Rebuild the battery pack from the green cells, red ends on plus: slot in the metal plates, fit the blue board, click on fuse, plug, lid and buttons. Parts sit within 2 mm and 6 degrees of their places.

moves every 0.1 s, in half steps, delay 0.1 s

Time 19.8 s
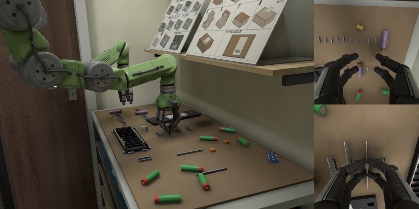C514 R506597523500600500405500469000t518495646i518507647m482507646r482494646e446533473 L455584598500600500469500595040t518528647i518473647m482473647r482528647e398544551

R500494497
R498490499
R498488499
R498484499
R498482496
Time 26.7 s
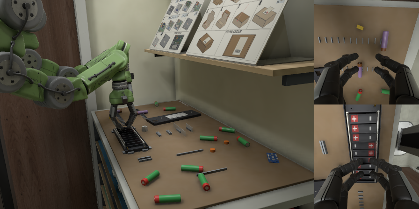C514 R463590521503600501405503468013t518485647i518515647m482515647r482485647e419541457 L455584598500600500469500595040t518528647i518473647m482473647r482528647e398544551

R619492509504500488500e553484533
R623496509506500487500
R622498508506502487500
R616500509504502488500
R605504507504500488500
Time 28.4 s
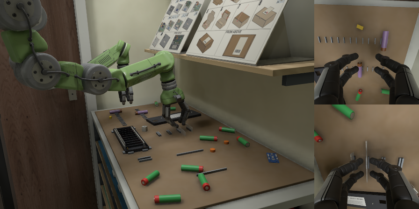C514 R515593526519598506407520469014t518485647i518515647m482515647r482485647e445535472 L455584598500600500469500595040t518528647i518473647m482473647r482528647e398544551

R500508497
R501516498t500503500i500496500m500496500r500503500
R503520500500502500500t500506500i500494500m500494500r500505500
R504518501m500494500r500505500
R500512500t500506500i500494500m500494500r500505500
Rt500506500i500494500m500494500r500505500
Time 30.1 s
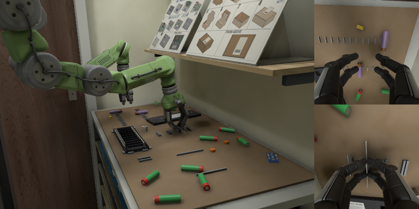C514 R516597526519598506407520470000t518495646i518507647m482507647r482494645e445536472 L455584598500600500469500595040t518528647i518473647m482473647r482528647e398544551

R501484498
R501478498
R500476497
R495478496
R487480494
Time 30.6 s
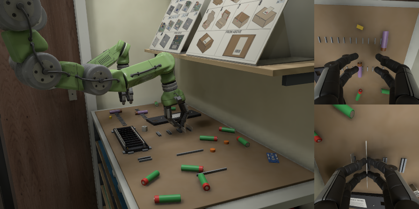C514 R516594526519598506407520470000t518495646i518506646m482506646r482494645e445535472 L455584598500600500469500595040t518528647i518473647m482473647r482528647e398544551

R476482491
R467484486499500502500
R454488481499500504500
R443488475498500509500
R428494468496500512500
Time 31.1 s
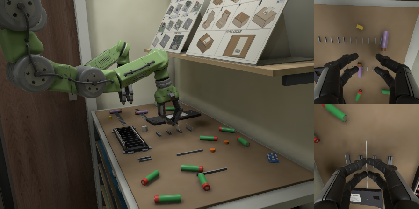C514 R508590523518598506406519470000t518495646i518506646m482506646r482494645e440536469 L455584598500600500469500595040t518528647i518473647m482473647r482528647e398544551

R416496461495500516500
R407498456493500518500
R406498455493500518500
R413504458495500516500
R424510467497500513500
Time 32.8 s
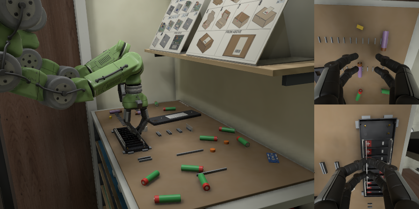C514 R474593509500600500405500470000t518495646i518506646m482506646r482494645e421540454 L455584598500600500469500595040t518528647i518473647m482473647r482528647e398544551

R501498498504500501500
R501500498507500503500
R501500498510498503500
R501500498509498502500
R501498498506500502500
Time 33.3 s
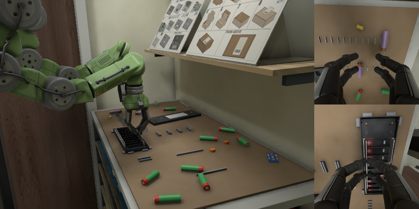C514 R475593509498600506405500469000t518495646i518506646m482506646r482494645e421541453 L455584598500600500469500595040t518528647i518473647m482473647r482528647e398544551

R501502498
R501504498
R505504497
R507500495r500515492
R504502495497500497500
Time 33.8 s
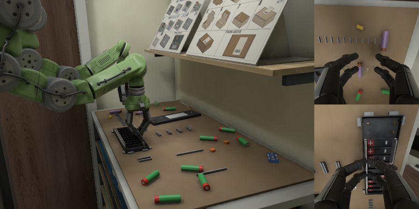C514 R476594509497600508405499469000t518495646i518506646m482506646r482494645e421542452 L455584598500600500469500595040t518528647i518473647m482473647r482528647e398544551

R500504497493500497500
R497506500490500497500
R497508500490500497500
R497508500493500497500
R498508499
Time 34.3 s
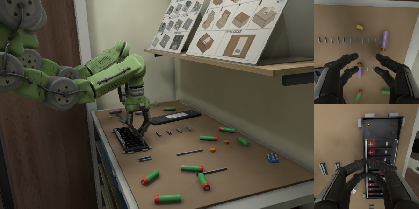C514 R476595509499600501405499469000t518494646i518506646m482506646r482494645e422541454 L455584598500600500469500595040t518528647i518473647m482473647r482528647e398544551

hold
R497500497500500500500t500510495i500484492m500485493r500511495
Rt500503499i500494498m500495498r500504499
Rt500499500i500501500m500501500r500499500
Rt500499500i500501500m500501500
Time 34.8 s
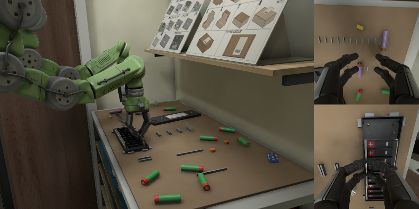C514 R476596509500600500405500469000t518494646i518507647m482506647r482494646e422541454 L455584598500600500469500595040t518528647i518473647m482473647r482528647e398544551

Rt500499499i500502499m500501499r500499499
Rt500498499i500502499m500502499r500498499
Rt500497500i500503500m500503500r500497500
hold
hold
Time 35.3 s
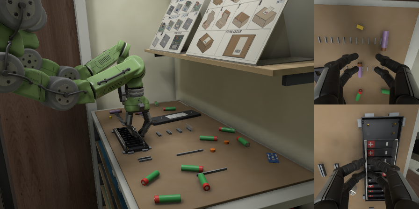C514 R476596509500600500405500469003t518491646i518510646m482510646r482491645e422541454 L455584598500600500469500595040t518528647i518473647m482473647r482528647e398544551

Rt500499500i500501500m500501500r500499501
Rt500499500m500501500r500499501
Rt500499500r500499501
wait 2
R498496499
R500490500t500497500i500503500m500503500r500497500
R509478502
R521468506501500496500i500503500
R547472518503500490500
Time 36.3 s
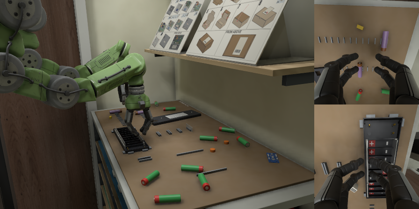C514 R477593510500600500405500469012t518486646i518514647m482514647r482486647e423541455 L455584598500600500469500595040t518528647i518473647m482473647r482528647e398544551

R574480529505500484500
R598488538506500479500
R611492543508500478500
R616494547509500476500
R616498544509500476500
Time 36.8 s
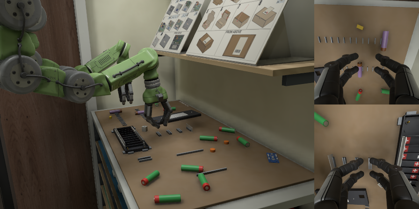C514 R497589518513599504406513469013t518485646i518515647m482515647r482485647e433539463 L455584598500600500469500595040t518528647i518473647m482473647r482528647e398544551

R604502540509500476500
R590504534508500478500
R565508524505500484500
R544512515506500489500
R521514506
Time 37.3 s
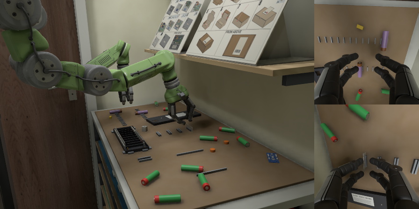C514 R523591528530595509410531470014t518485646i518515647m482515647r482485647e445536472 L455584598500600500469500595040t518528647i518473647m482473647r482528647e398544551

R506512499
hold
hold
R498498499
hold
hold
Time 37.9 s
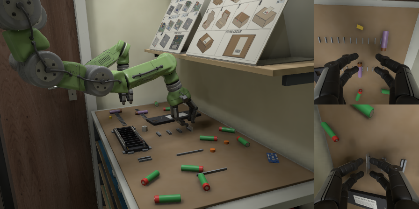C514 R525593529532594510410533471014t518485646i518515647m482515647r482485647e446536472 L455584598500600500469500595040t518528647i518473647m482473647r482528647e398544551

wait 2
R501508498
R503516500498500499500t500502500i500497500m500497500r500503500
R504520501t500504500i500495500m500495500r500505500
R504518501t500504500i500495500m500495500r500505500
R503512500t500504500i500495500m500495500r500505500
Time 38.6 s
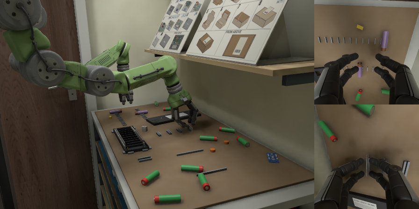C514 R526595529532594510410533471011t518487646i518514647m482513647r482487647e447537473 L455584598500600500469500595040t518528647i518473647m482473647r482528647e398544551

Rt500504500i500495500m500495500r500506500
Rt500504500i500499500m500499500r500506500
Rt500504500i500500499
Rt500502499i500494497m500494497r500505497
Rt500506497i500486494m500485494r500512494
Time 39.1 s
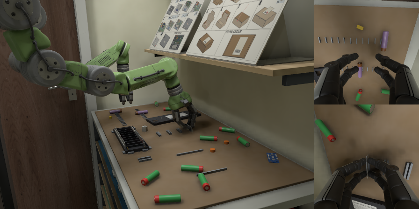C514 R526597530532594510410533471001t518493647i518510647m482510647r482494648e447537473 L455584598500600500469500595040t518528647i518473647m482473647r482528647e398544551

Rt500510494i500478490m500478490r500518490
Rt500511494m500478490r500519489
Rr500520489
R501496498m500480490
R501494498
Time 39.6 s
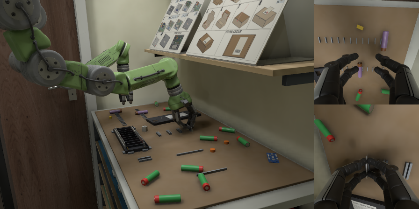C514 R526597530531595510410533471000t518494646i518508647m482508647r482494647e447537474 L455584598500600500469500595040t518528647i518473647m482473647r482528647e398544551

R501490498
R501484498
R501476498
R500470497
R489476494
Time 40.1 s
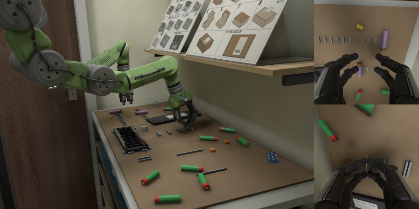C514 R526595530531594510410533471000t518494645i518507646m482507646r482495646e447536473 L456584598500600500469500595040t518528647i518473647m482473647r482528647e398544551

R481484492
R472486490
R465488490e477502487 Le502502501
R453488491499502504500
R443490495498502506500
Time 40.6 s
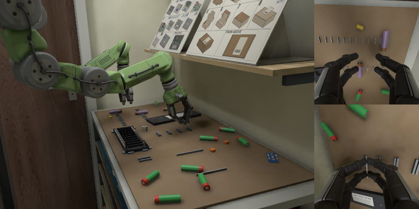C514 R520590528532594510410533471000t518494645i518507646m482507646r482495646e443537471 L455584598500600500469500595040t518528647i518473647m482473647r482528647e398544551

R425494504496500512500
R410496513493500518500
R395496518494500523500
R384498520493500525500
R380496519493500525500
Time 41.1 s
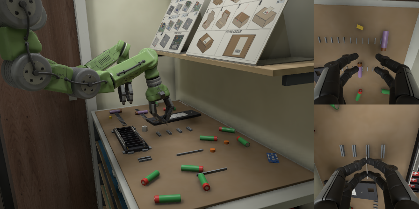C514 R498589531519598506407520470000t518494645i518507646m482507646r482495646e436537470 L455584598500600500469500595040t518528647i518473647m482473647r482528647e398544551

R382498518493500525500
R395502513492500522500
R411508505493500518500
R433514497
R454514494501500506500
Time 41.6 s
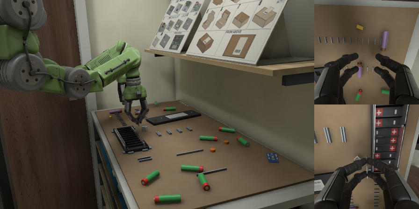C514 R473590534503600500405503470000t518494645i518507646m482507646r482495646e428537470 L455584598500600500469500595040t518528647i518473647m482473647r482528647e398544551

R472512493
R485506493
R494502495499498502500
hold
hold
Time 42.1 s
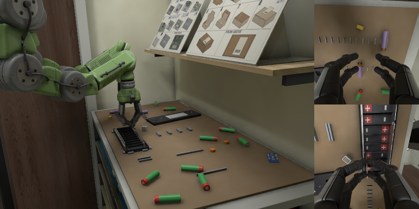C514 R466593533500600500405500469000t518494645i518507646m482507646r482495646e425539468 L455584598500600500469500595040t518528647i518473647m482473647r482528647e398544551

hold
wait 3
R498500499504502498500
R501500498508502496500
R501502498511502496500
R501502498513504497500
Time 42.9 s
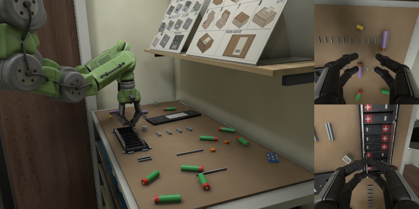C514 R467593533501600502405502470000t518494645i518507646m482507646r482495646e424540467 L455584598500600500469500595040t518528647i518473647m482473647r482528647e398544551

R501502498511504496500
R503502497510502498500
R500502497
R500504497
R505504497501500498500
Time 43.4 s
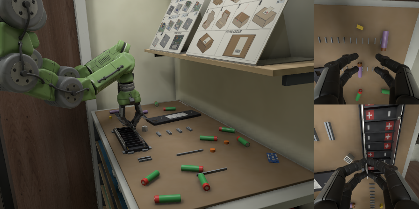C514 R467594533503599510404506472000t518494645i518507646m482507646r482495646e423543463 L455584598500600500469500595040t518528647i518473647m482473647r482528647e398544551

R508502493
R504500495497500497500
R501500498493500497500
R499502502488500496500
R499504502490500497500
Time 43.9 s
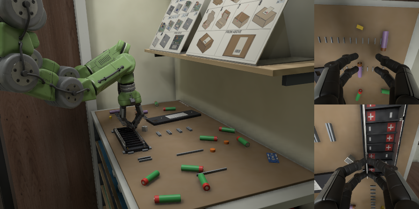C514 R468594533505599509404507472000t518494645i518507646m482507646r482495646e423543464 L455584598500600500469500595040t518528647i518473647m482473647r482528647e398544551

R497506500493500497500
R498506499
R498504499498500499500
Rt500508496i500486493m500485493r500514493
Rt500503499i500495498m500495498r500505498
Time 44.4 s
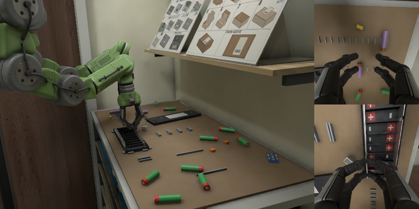C514 R468596533507600502404507471000t518494645i518507646m482507646r482495646e423542467 L455584598500600500469500595040t518528647i518473647m482473647r482528647e398544551

Rt500499500i500501500m500501500r500499500
Rt500499500i500501500m500501500r500499500
Rt500498500i500501500m500501500r500498500
Rt500498500i500502500m500502500
Rt500498499i500502499m500502499r500498499
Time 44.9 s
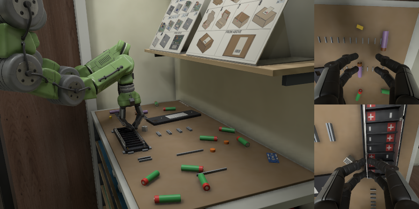C514 R468596534507600502404507471001t518492646i518509647m482510647r482493647e423542467 L455584598500600500469500595040t518528647i518473647m482473647r482528647e398544551

Rt500499500i500502500r500498500
Rt500499500i500502500m500501500r500496500
Rt500498501
hold
hold
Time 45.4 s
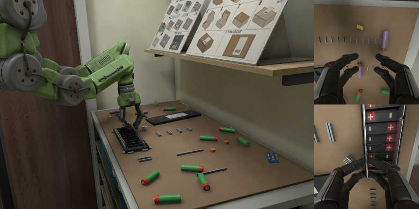C514 R468596533507600502404507471006t518489646i518511646m482512646r482489646e423542467 L455584598500600500469500595040t518528647i518473647m482473647r482528647e398544551

R498494496
R499490494500502500500t500497500i500503500m500503500r500497500
R501484486500504500500t500491500i500509500m500509500r500491500
R503480471499508502500
R508484442497514503500
R512492418496520505500
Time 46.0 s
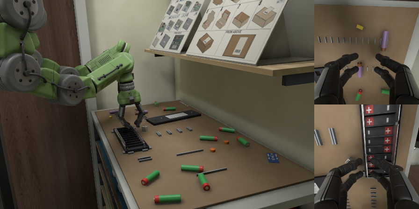C514 R468593531507600501404507474020t518481646i518518646m482518646r482482646e423541465 L455584598500600500469500595040t518528647i518473647m482473647r482528647e398544551

R517498393495526506500
R520498380493530505500
R522498371491532505500
R523498370489532507500
R523498370487532507500
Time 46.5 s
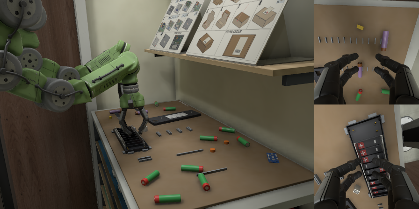C514 R473592504502600497400502497025t518480646i518520647m482520647r482480646e419542451 L455584597500600500469500595040t518528647i518473647m482473647r482528647e398544551

R523496370485532509500
R523498367481534511500
R523498367478534511500
R524498368474532510500
R523498370474532510500
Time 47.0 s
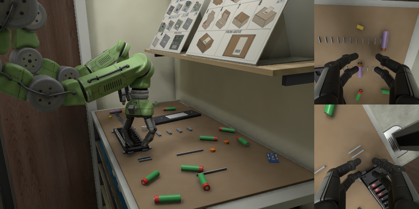C514 R479591471491598485404495526025t518480646i518520647m482520647r482480646e416538444 L455584598500600500469500595040t518528647i518473647m482473647r482528647e398544551

R523498370471532510500
R523498372468530511500
R522496387470526509500
R518498401474522507500
R513498423479516504500
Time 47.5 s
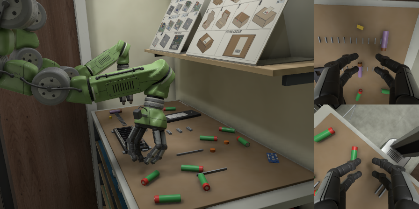C514 R484591438476591467415496552025t518480646i518520647m482520647r482479646e424533443 L455584597500600500469500595040t518528647i518473647m482473647r482528647e398544551

R508498445485512503500
R504500470
R500502487496502499500
R498502496
hold
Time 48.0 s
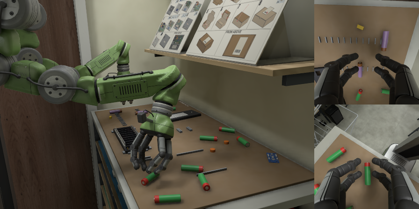C514 R487591426470587460420500560025t518480646i518520647m482520647r482479646e429533441 L455584597500600500469500595040t518528647i518473647m482473647r482528647e398544551

hold
hold
hold
R499506502
R497512503
R497518503
